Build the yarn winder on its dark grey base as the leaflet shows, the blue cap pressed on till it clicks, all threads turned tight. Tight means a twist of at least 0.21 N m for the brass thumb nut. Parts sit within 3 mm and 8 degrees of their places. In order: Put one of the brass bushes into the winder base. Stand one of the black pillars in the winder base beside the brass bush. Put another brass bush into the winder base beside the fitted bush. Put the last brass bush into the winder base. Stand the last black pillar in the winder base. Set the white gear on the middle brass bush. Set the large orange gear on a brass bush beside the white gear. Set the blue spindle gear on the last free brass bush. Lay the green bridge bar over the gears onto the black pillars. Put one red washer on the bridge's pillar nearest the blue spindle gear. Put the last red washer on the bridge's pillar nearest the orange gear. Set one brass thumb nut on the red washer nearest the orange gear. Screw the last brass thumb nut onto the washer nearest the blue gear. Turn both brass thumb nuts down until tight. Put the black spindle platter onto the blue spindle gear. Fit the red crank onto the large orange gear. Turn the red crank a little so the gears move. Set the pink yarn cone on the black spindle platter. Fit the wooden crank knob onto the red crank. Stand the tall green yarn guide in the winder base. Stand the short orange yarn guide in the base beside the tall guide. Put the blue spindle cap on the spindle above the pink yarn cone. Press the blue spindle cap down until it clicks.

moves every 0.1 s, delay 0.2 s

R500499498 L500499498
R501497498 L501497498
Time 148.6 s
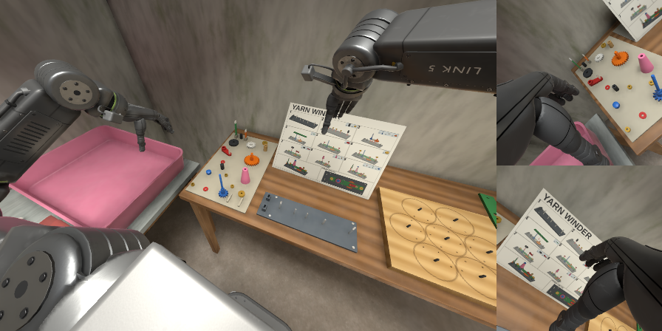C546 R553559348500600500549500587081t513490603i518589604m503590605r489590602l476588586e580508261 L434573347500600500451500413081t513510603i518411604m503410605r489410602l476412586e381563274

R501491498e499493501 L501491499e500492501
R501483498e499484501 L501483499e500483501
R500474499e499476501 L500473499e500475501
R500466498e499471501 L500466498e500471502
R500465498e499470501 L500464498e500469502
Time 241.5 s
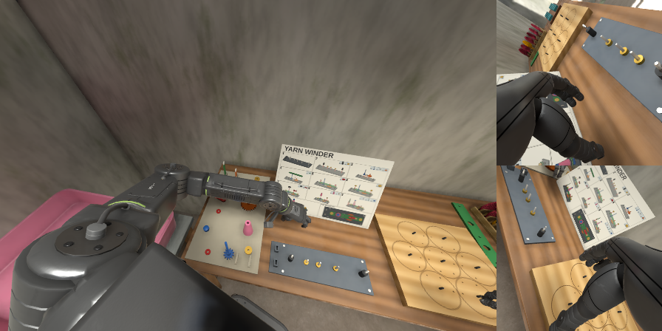C546 R642624249500600500457500590081t513490603i518589604m503590605r489590602l476588586e612570170 L538650325505598518402501521061t513498605i520424605m505424605r491466555l481466549e440592324

L450506557495488501500
L452508558494488501500
L453509559494487500500
L455510560495487500500
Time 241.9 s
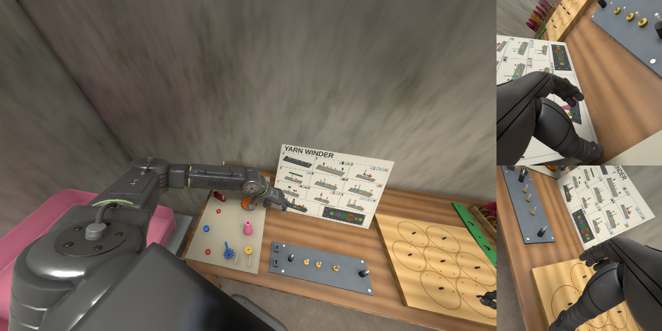C546 R642624249500600500457500590081t513490603i518589604m503590605r489590602l476588586e612570170 L522652342502599513400501508061t513498605i520424605m505424605r491466555l481466549e430587324

L456511560495487500500
L457511561495487500500
L457512561495487500500
L457512561495487500500
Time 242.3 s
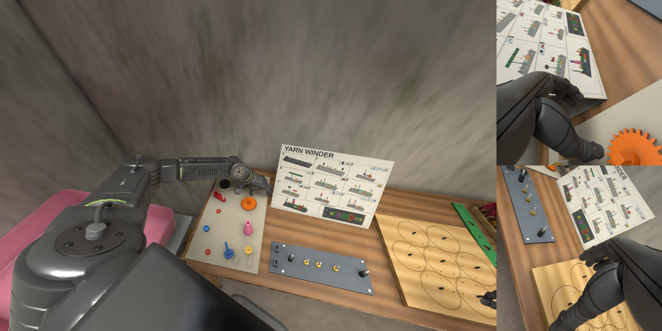C546 R643624249500600500457500590081t513490603i518589604m503590605r489590602l476588586e612570170 L509656361500600507400501495061t513498605i520424605m505424605r491466555l481466549e426585323

L459513558495487500500
L467517546496490500500
L476521532
L487518517499497500500
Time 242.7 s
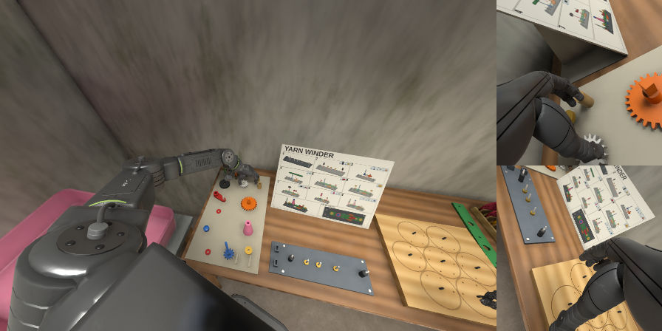C546 R643624249500600500457500590081t513490603i518589604m503590605r489590602l476588586e612570170 L496660379500600501402500481061t513498605i520424605m505424605r491466555l481466549e430588324

hold
L498504502
hold
hold
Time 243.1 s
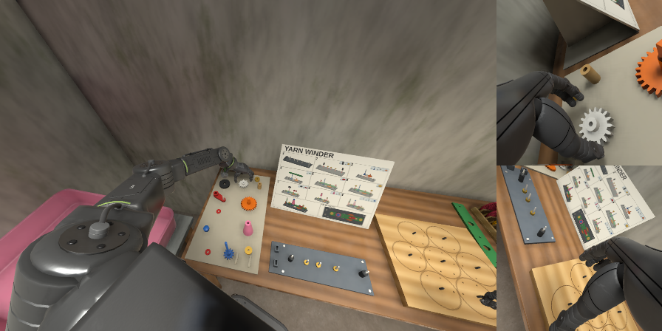C546 R642624249500600500457500590081t513490603i518589604m503590605r489590602l476588586e612570170 L493664383500600499402500479061t513498605i520424605m505424605r491466555l481466549e434590324

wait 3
L500499499
Le501497502
L500499499
hold
hold
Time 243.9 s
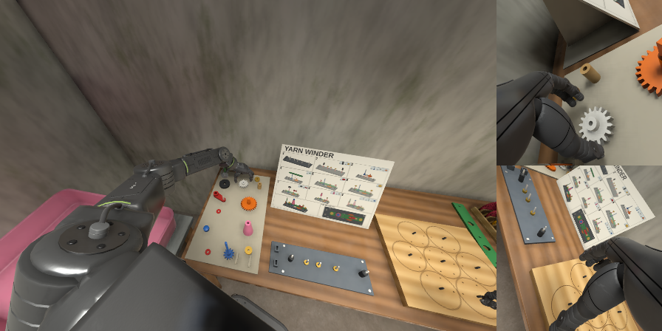C546 R642624249500600500457500590081t513490603i518589604m503590605r489590602l476588586e612570170 L493664383500600500402500479061t513498605i520424605m505424605r491466555l481466549e434590324

hold
hold
L499501499500498500500
L500502499500494500500
L500503498500492500500
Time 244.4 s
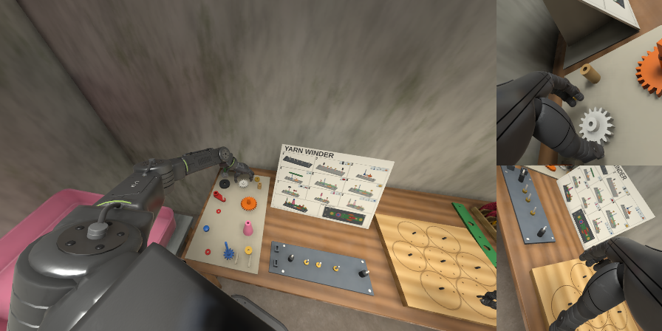C546 R642624249500600500457500590081t513490603i518589604m503590605r489590602l476588586e612570170 L493664383500600500402500478061t513498605i520424605m505424605r491466555l481466549e434589324

L500504498501493500500
L500505498501495500500
L499506499
L500507499
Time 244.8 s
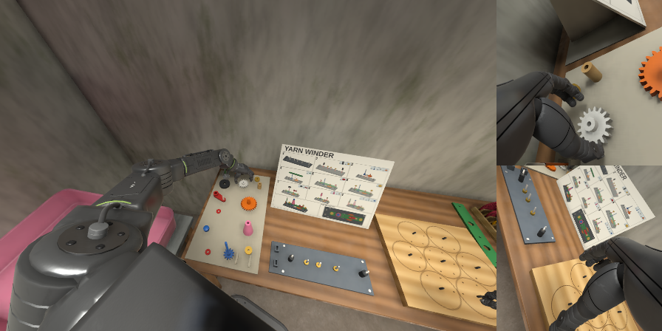C546 R642624249500600500457500590081t513490603i518589604m503590605r489590602l476588586e612570170 L494666383500600500404500471061t513498605i520424605m505424605r491466555l481466549e433590324

L499507500
L499507499
L499506500
L499506499
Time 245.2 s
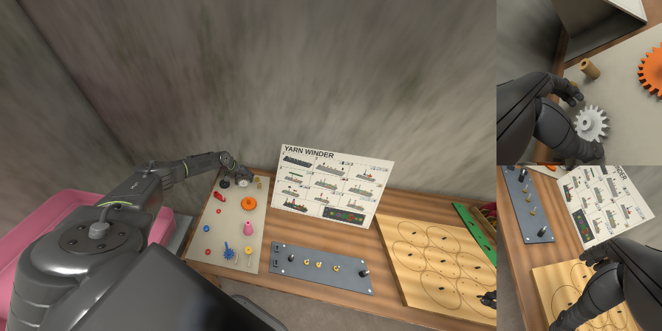C546 R642624249500600500457500590081t513490603i518589604m503590605r489590602l476588586e612570170 L493668383500600500405500470061t513498605i520424605m505424605r491466555l481466549e434591323

L500507499
L499507499
L499507499
L499505500
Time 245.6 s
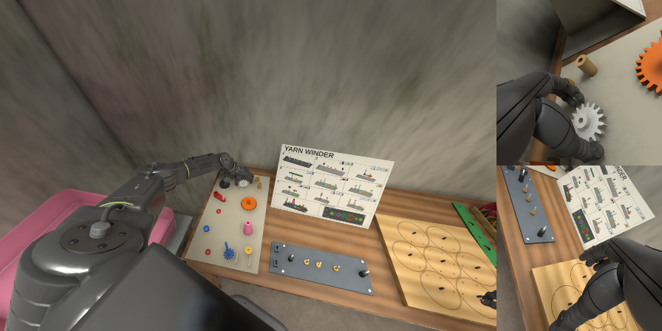C546 R642624249500600500457500590081t513490603i518589604m503590605r489590602l476588586e612570170 L494670383500600500405500470061t513498605i520424605m505424605r491466555l481466549e435592323

hold
L499499499
Li499499500
Lm500500501
